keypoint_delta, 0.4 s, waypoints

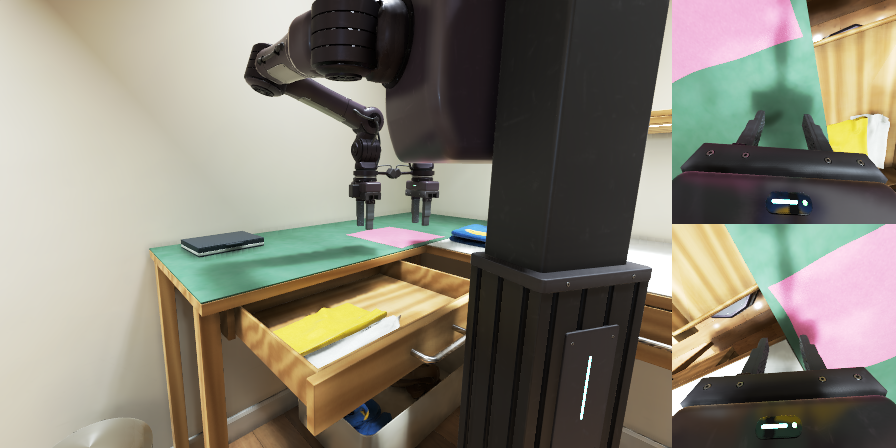R 261 153 940, 0 100 0, -31 0 95, 44. L 84 153 881, 0 100 0, 31 0 -95, 54. Base. Camera 1031, 0 17 99, 100 0 0

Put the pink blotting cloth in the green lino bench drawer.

R522511656520501507479500496 L550511606520501511479500491 B500500500
